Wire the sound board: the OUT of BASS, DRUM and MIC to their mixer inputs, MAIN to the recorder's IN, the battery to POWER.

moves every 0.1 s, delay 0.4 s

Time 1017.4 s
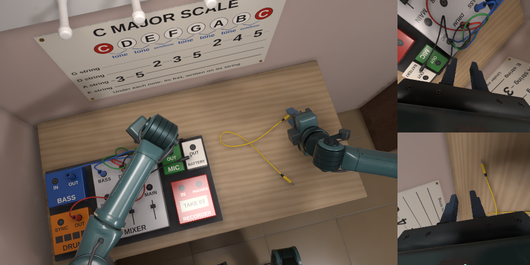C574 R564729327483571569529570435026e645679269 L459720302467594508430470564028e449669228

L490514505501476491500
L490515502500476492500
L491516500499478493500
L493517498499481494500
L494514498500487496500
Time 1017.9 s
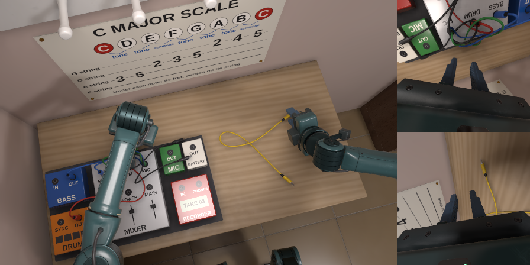C574 R564729327483571569529570435026e645679269 L453726307483598502404483522028e452674231

L495511497500493498500
L497507498500496499500
hold
hold
hold
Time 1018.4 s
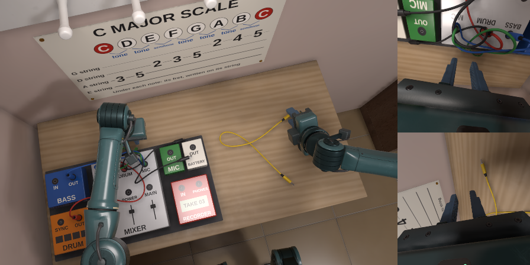C574 R564729327483571569529570435026e645679269 L448734307495600497401495484028e453679233

L500503500500501499490
L500507501501501497500
L499512502502502494500
L499516502502503491500
L499519501502503491500
L500520501502502492500
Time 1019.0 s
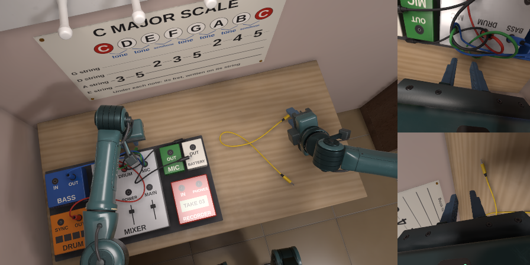C574 R564729327483571569529570435026e645679269 L448736306497600497402497481024e452681233

L500518500501501495500
L501516499501501497500
L502514498
L502512497
L501509497
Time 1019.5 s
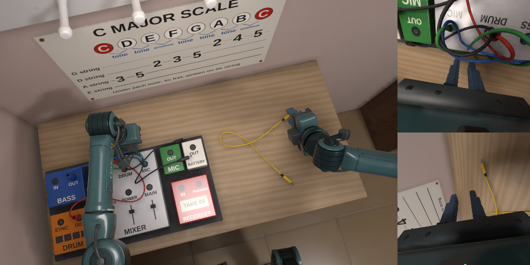C574 R564729327483571569529570435026e645679269 L447746307511599501402511485018e452687232

L501507497
L501505498
L500503499
L500502499
hold
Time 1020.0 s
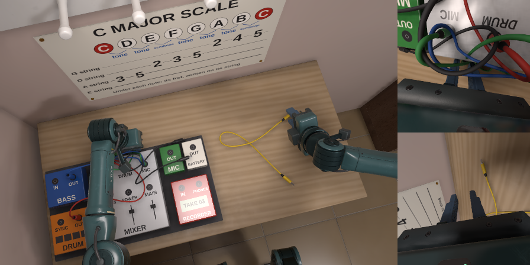C574 R564729327483571569529570435026e645679269 L448753306514599501402514486018e450690231

hold
hold
hold
hold
hold
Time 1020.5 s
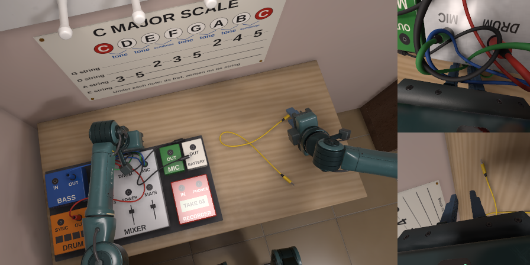C574 R564729327483571569529570435026e645679269 L448754305514599501402514486018e449691230

hold
L500500500500500500482
hold
hold
hold
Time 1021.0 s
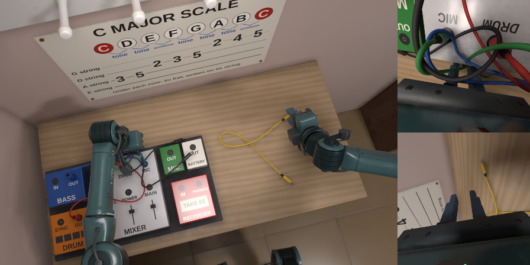C574 R564729327483571569529570435026e645679269 L448754305514599501402514486018e449691230

hold
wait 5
L500499501
L500497502
L502493504
L503489506500501500500
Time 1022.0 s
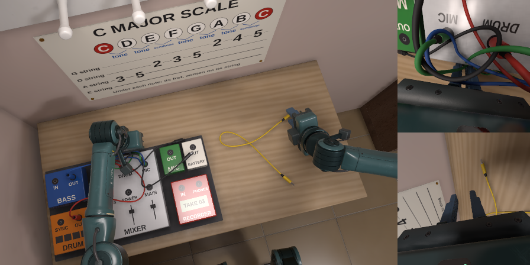C574 R564729327483571569529570435026e645679269 L448754305514599501402514486009e449691230

L504486506501504501500
L506484505501508503500
L507482503502512505500
L509481502503516506500
L509482500503519507500
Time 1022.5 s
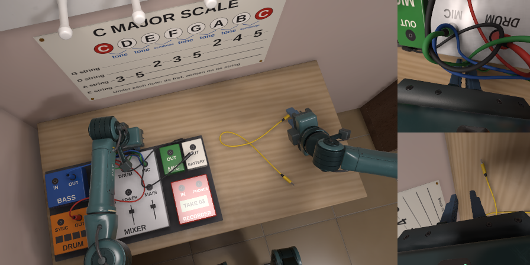C574 R564729327483571569529570435026e645679269 L449751307514599501402514488009e451690232

L510485499502520508500
L510487498502522508500
L509489497502523508500
L508491497501521508500e497490496
L507492498501518508500e499490499
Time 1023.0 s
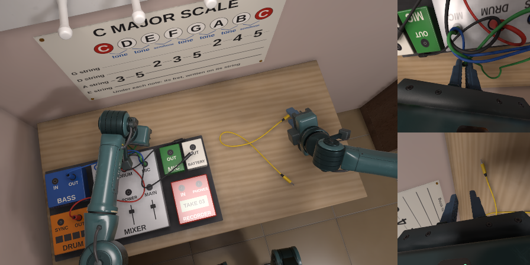C574 R564729327483571569529570435026e645679269 L453741308504600503401503516009e451684231

L506494499501514506500e499493499
L503496499500508503500
L502499499500504501500
L501500500
hold
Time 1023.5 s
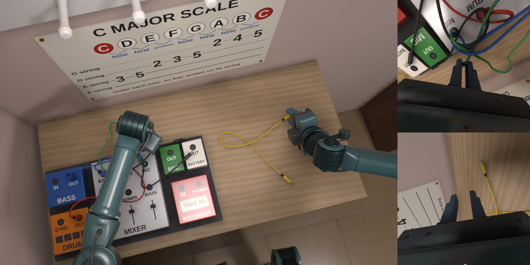C574 R564729327483571569529570435026e645679269 L458735307490599508417487554009e449679229

hold
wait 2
L502500499500502502500
L504500499500506503500
L507499498499512505500
L510498498498517508500
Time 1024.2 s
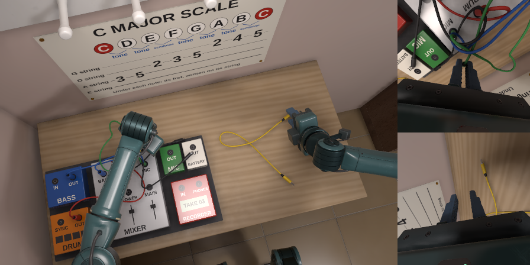C574 R564729327483571569529570435026e645679269 L458735307489599508419487557009e448678229

L512498497498520509500
L513499497497522510500
L513500497496523511500
L513501497495523511500
L512501496495523511500
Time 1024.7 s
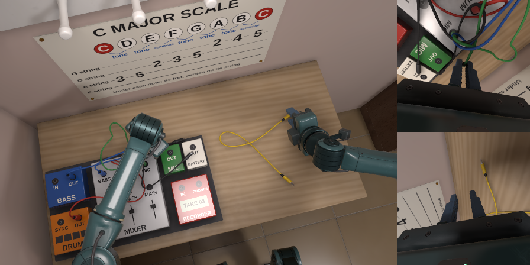C574 R564729327483571569529570435026e645679269 L461735306483598509431482570009e449677229

L511502497494522511500
L510503497493522512500
L510503497493522512500
L510503497493521511500
L509504497493521511500
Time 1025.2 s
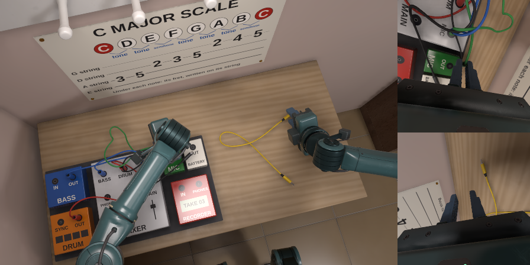C574 R564729327483571569529570435026e645679269 L468735305468594512472478594009e452675231

L508506497493518510500
L507507498494515509500
L505506499496511506500
L503504499497506503500
hold
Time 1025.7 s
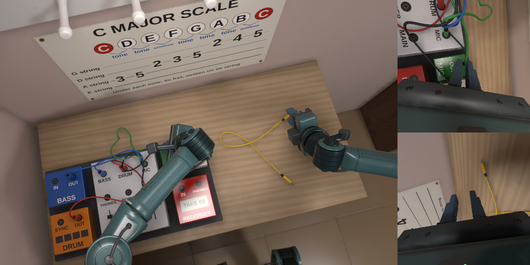C574 R564729327483571569529570435026e645679269 L474737303454587516517491598009e456674234

L501501500500501501500
hold
hold
L499501501
L498504502
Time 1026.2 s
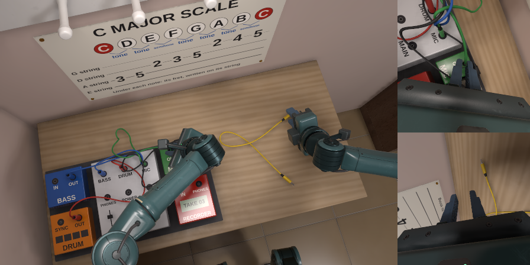C574 R564729327483571569529570435026e645679269 L476739302449584518534500594009e458674236

L498506502
L499507502
L499507501
L500507500
L500506500
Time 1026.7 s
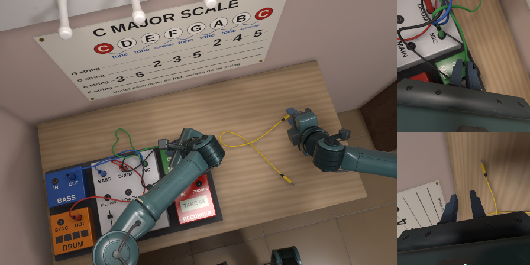C574 R564729327483571569529570435026e645679269 L476740303448584519535500594009e458674236

L500505500
L500504500500500499500
L500504500
hold
hold
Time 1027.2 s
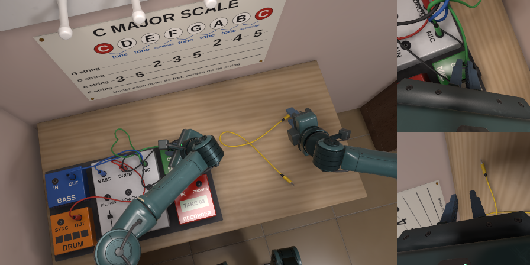C574 R564729327483571569529570435026e645679269 L475744303448583519535500594009e459676237

L500506500
L500509500500500499500
L501512500500500498500
L502515500499500497500
L502517500
L502517499
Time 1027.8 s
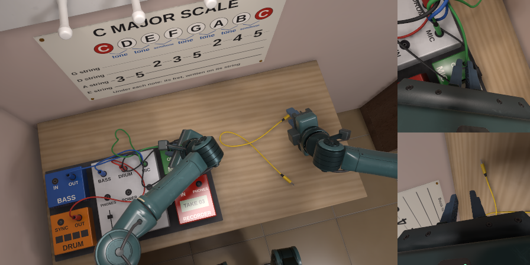C574 R564729327483571569529570435026e645679269 L475745303448583519535500594009e459676237

L502515499
hold
hold
L502512500498501496500
L501510500497501495500
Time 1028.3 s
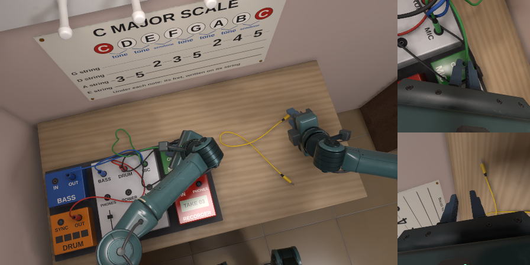C574 R564728327483570569529570435026e645679269 L475746303448583519534499594009e459678237

hold
L501510500498500496500
L502513499499500496500
L502515499499501496500
L502516499
hold
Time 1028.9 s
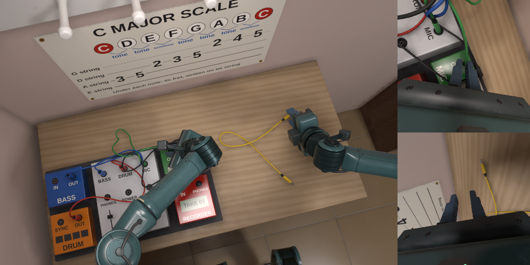C574 R564728327483571569529570435026e645679269 L475746303450585518534500594009e458678237

hold
L501511500
L501507500498500498500
L500502500499500499500
R500500501 L500498500500501500500
L500497500
hold
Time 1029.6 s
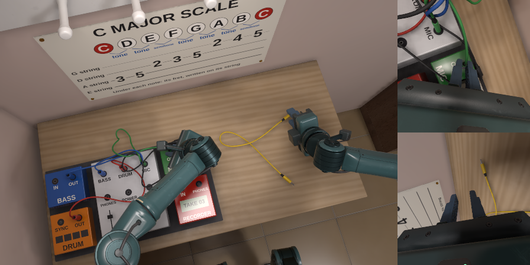C574 R564728327483570569529570435026e645679269 L475746303451585518534499594009e458678237

hold
R501496500 L500497500500499500519
R502491500
R505484501
R510479502
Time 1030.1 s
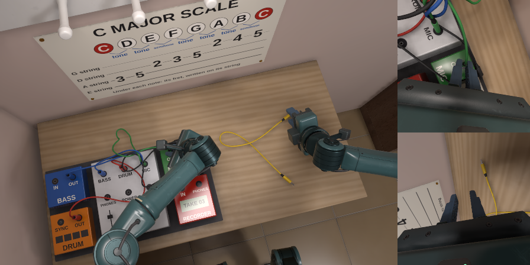C574 R564729327483571569529570435026e645679269 L475746303451585518535500594009e458677236

R515474504 L501498499
R519471505500500501500 L503493498
R524470506 L506486498
R526473506 L509480497
R524478506 L512472495
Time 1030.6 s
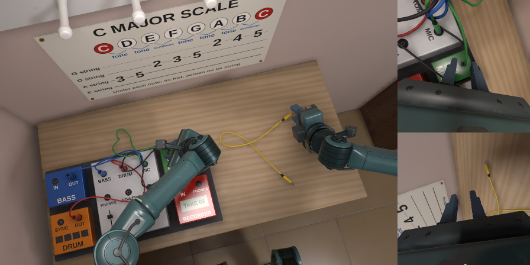C574 R566722328483571569529570435026e647676267 L475745303451586518534500594028e458677236

R520484505 L513465495
R514490503 L513459495498501498500e504477497
R508494502 L514457495496502495500
R504497501 L517456495492502491500
L523460495489503487500
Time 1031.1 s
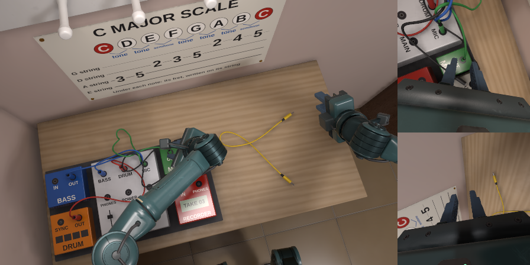C574 R579707331483570569528570435026e657672261 L479736302451586518534500594028e458672236

L532466495487504483500
L540473494485504480500
L547480494485504479500
L552489494486505480500e527501513
L554498494488505481500e527501512
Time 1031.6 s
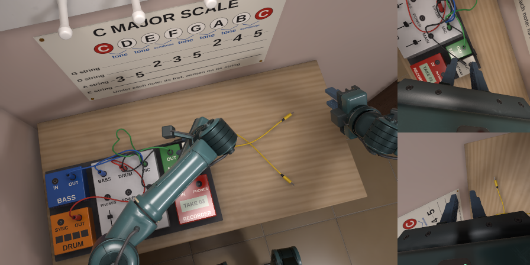C574 R583704332483570569528570435026e659671259 L489713299464593510538505592028e462662235

L553503494489504481500e524508512
L553511494489504481500
L550517495490504481500
L547524495491503482500
L543529496492503482500
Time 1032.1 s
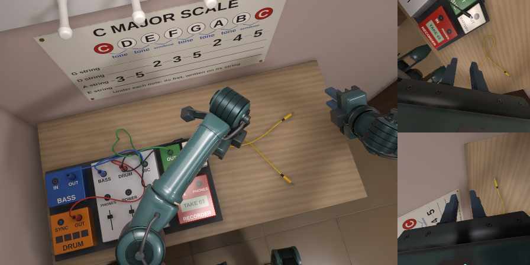C574 R583704332483571569528570435026e659671259 L515704296501599485549512586028e475661241

L537534496493503483500
L531538497493502483500
L525541498494502485500
L519543499495501487500
L513542499497501490500
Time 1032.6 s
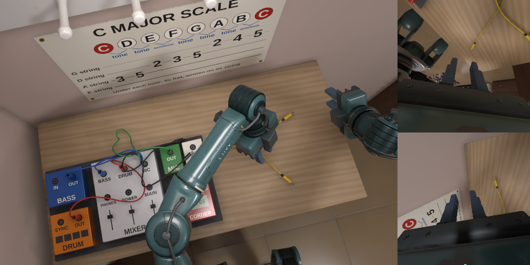C574 R583704332483571569528570435026e659671259 L542714293533588466559509580028e486675248

L509537499498501494500
L505527500499500497500
L502517500
hold
L500502500
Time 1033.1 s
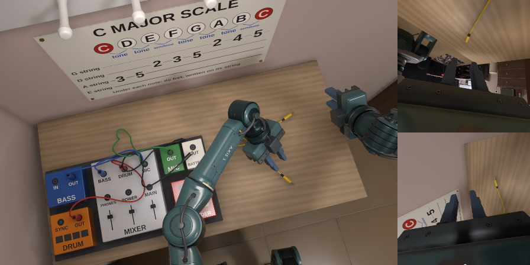C574 R583704332483571569528570435026e659671259 L555737292553573456563501578028e492694249

hold
hold
L501503499
L504506496500501500500
L508511493500502500500
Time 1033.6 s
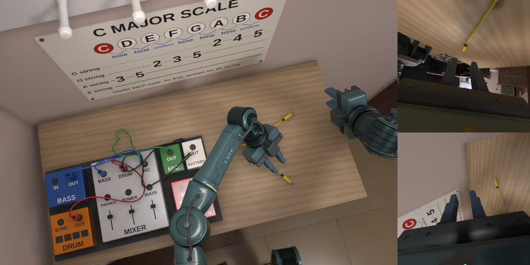C574 R583704332483570569528570435026e659671259 L556745291555571456563500578028e494698248

L512515491500503500500
L514517490500503500500
L513518490500503500500
L509516492
L507515494
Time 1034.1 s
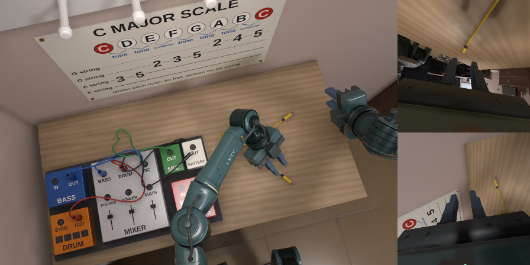C574 R583704332483571569528570435026e659671259 L558748290554571455564500577028e495700248

L504512497
L502509498
L501506499
L500503500
hold
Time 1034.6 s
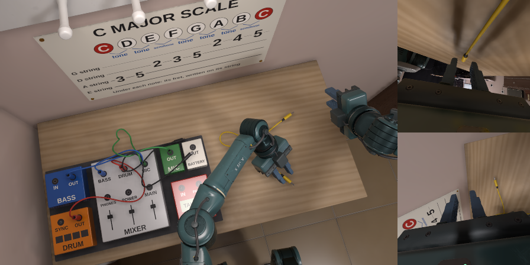C574 R583704332483571569528570435026e659671259 L564757285552571453567500574028e498705247

hold
L500502501500500500472
hold
L500501501
hold
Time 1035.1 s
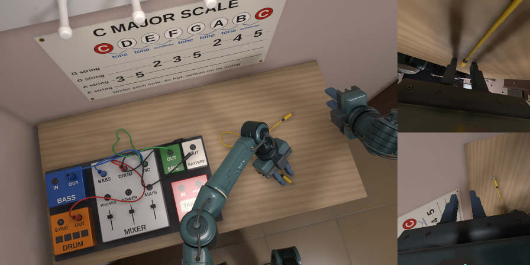C574 R583704332483570569528570435026e659671259 L565759284552571452567500574028e499706247

hold
hold
hold
hold
hold
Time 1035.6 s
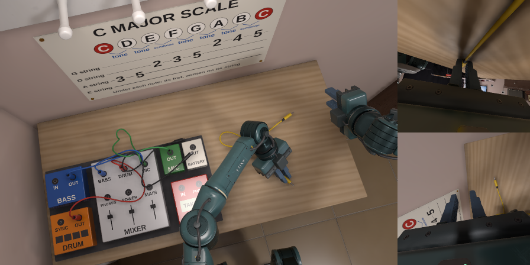C574 R583704332483570569528570435026e659671259 L565759284552570452567500574009e499706247

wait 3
L499497500
L496491500
L491480500
L487472498501500501500
L481467496503500505500e470476502
L476463495505500508500
L471463494508500512500
L467465492511500516500
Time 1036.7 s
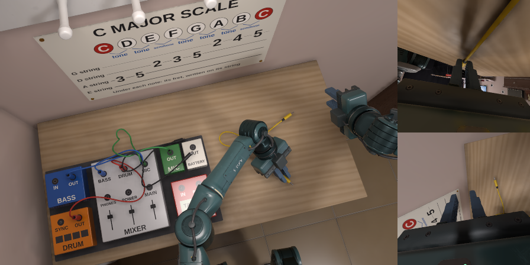C574 R583704332483571569528570435026e659671259 L563755284552571453567500574009e495704247

L464468491512499518500
L461471491513499519500
L457475490514499520500
L455479489514499520500
L452483488515499520500
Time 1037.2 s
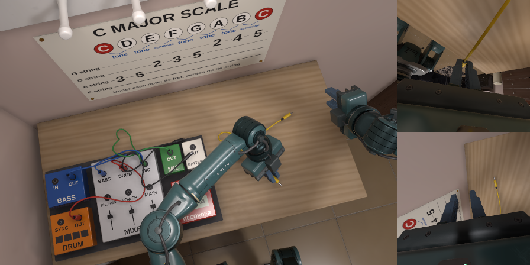C574 R583704332483570569528570435026e659672259 L549736282538585463567502575009e477688246

L450488488516499521500
L449492488516499521500
L449496489516498520500e478481477
L449502489517498520500e479485477
L450506490517499520500e481491479
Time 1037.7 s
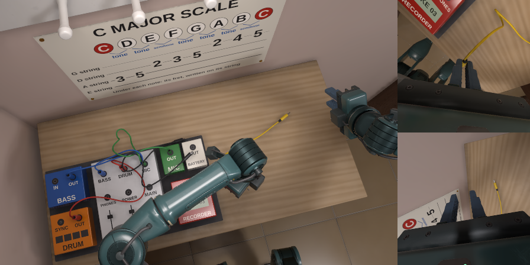C574 R583704332483570569528570435026e659672259 L525723276504599490563505577009e462669237

L453509491516499519500
L456511493514499516500
L460513497511499513500
L465515500509499510500
L470516502507499507500
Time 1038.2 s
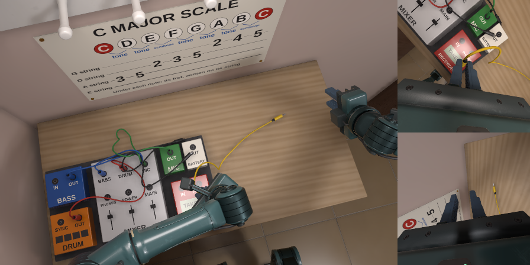C574 R583704332483571569528570435026e659671259 L496721270465591521559504581009e449660224

L473516504505499505500
L477516506503500504500
L480514508502500503500
L484510510
L488507511501500500500
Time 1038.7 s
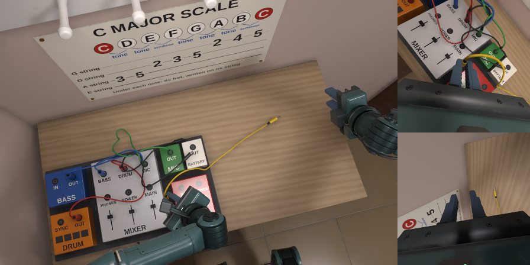C574 R583704332483571569528570435026e659671259 L475729268446575538557500582009e441664217

L491504510
L493502509
L496501507
L498500504
hold
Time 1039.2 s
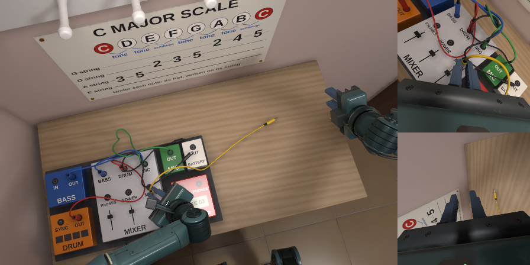C574 R583704332483571569528570435026e659671259 L465736273442571540557500582009e437668214

hold
L499500501
L498501502
L499503502
L499505501
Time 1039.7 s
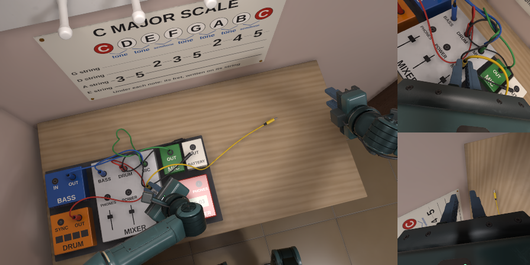C574 R583704332483570569528570435026e659671259 L463736276442571541557500582009e437669214

L500506500
L500507500e501500502
L500506500
L500504500
hold
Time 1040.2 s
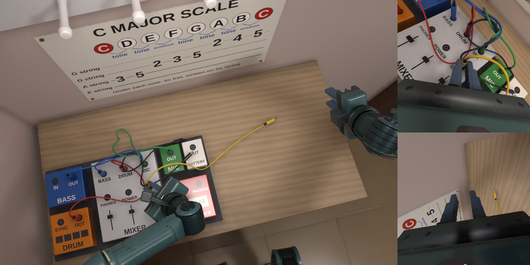C574 R583704332483571569528570435026e659671259 L462738276442571540557500582009e437669214

hold
hold
L500504500
L500507500499500499500
L501511500
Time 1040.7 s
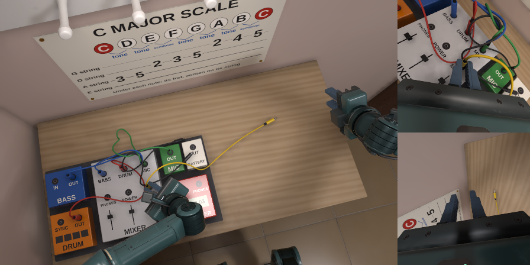C574 R583704332483570569528570435026e659671259 L462740276442571541557500582009e438670215

L501514499498500498500
L501515499
L502514499
hold
L501514499497501496500
hold
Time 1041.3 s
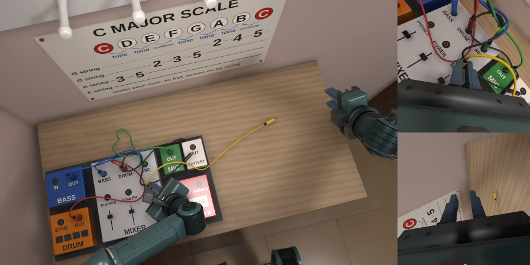C574 R583704331483570569528571435026e659671259 L462742276442571540557500582009e438671216

hold
L501508499498501498500
L500505499
L500501500499500499500
L500498500500500500500
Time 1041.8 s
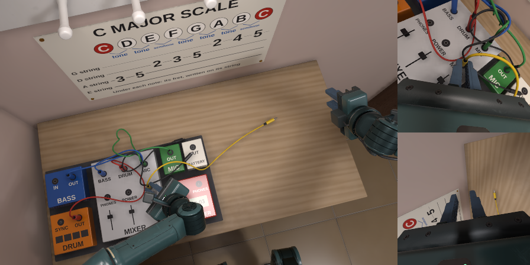C574 R583704331483570569528571435026e659671259 L462743276442571541557499582009e438672216

hold
hold
hold
hold
L500498500500500501519
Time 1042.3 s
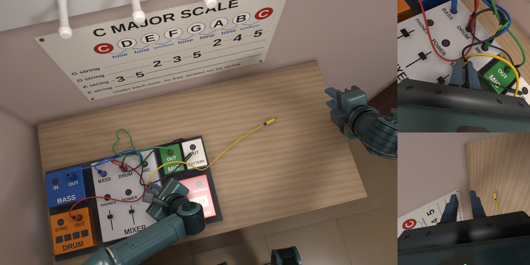C574 R583704332483571569528570435026e659671259 L462743276442571540557500582009e438671216

hold
L500500499500500500500
hold
hold
hold
L501499499
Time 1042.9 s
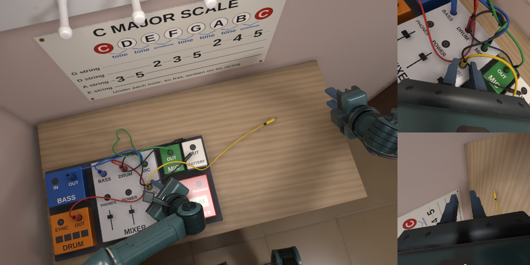C574 R583704332483570569528570435026e659671259 L462742276442571540557500582028e438671216

L503496498
L506491496
L509486494
L512479492
L514471490
L515465490501500499500
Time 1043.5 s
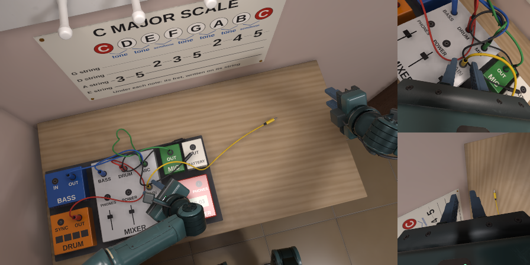C574 R583704332483571569528570435026e659671259 L463741275442571540557500582028e438671215

L514462492502499496500e501480491
L514463497503497491500
L515465502505496486500
L518468509506494481500
L523472516506493477500
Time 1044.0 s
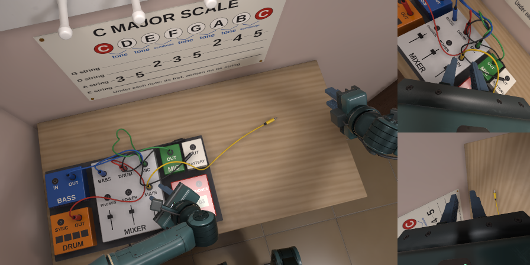C574 R583704332483571569528570435026e659671259 L471723270444572541557497582028e439662213

L528477522506492475500
L533482527505492475500
L537486530504492476500
L540491532503492476500e515500521
L541496533502492476500e516502522
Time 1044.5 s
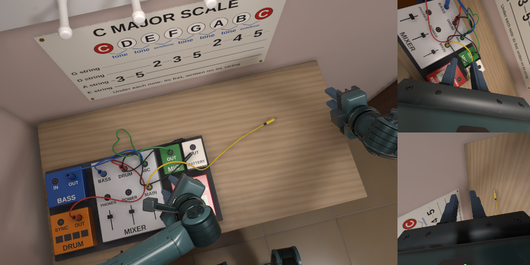C574 R583704332483570569528570435026e659671259 L481708275465583544543472586028e438658209

L542499533500492477500
L541504533499492478500
L541509533498492478500
L540513533497492478500
L539517532497492479500
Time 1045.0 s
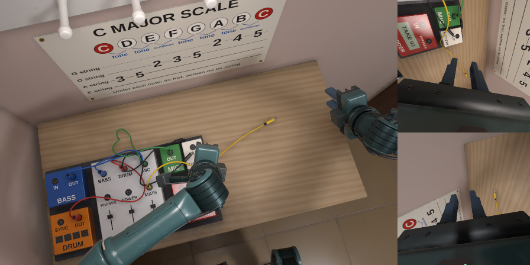C574 R583704332483570569528570435026e659671259 L502702293498589546510455588028e444659219

L537522530496492479500
L535526528494493479500
L532531526493493479500
L529536523493493480500
L524541519493494481500
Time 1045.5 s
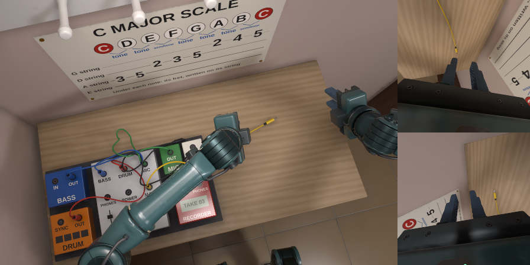C574 R583704332483571569528570435026e659671259 L525709311527586543478462590028e456668233

L519544515492495483500
L514544511493496486500
L510540508496497490500
L506532504498499495500
L503522502499500498500
